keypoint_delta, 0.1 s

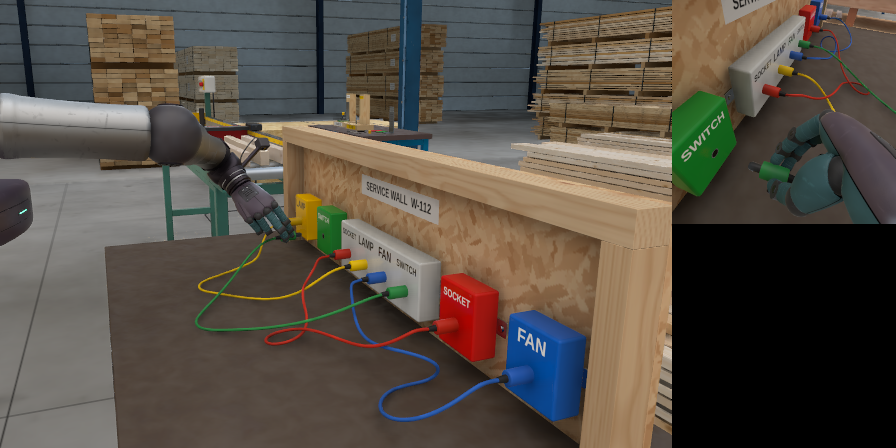R -112 322 1266, 49 85 21, 41 -1 -91, 13, tips 15 31 124, 23 58 125, 7 59 126, -10 43 56, -22 42 51. Base. Camera 412, 0 23 97, 100 0 0

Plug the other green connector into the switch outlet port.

R530509518512498481498498504t502525490i498489495m499487493r500500500l500500500 B500500500
